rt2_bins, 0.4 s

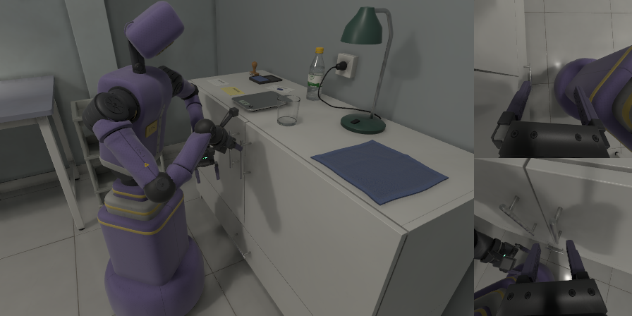R 343 114 198, 27 72 -64, 94 -34 0, 40. L 223 147 15, 34 -48 -81, -81 -58 0, 68. Camera 629 -755 679, -26 83 -50, 95 30 0

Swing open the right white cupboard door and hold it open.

0 137 150 108 128 128 128 105 128 128 128 128 128 128 0
